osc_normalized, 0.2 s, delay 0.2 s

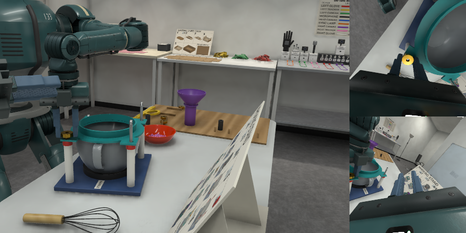R 568 -218 307, 24 97 -1, 69 -16 71, 20. L 420 -92 152, -1 0 -100, 61 79 0, 29. Base. Camera 1096 -540 439, -58 76 -29, 79 62 4

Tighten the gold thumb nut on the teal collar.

[0.000, 0.000, 0.000, 0.000, 0.000, 0.000, 0.64, -0.006, 0.006, 0.000, 0.007, -0.005, -0.707, 1.00, 0.000, 0.000, 0.000]
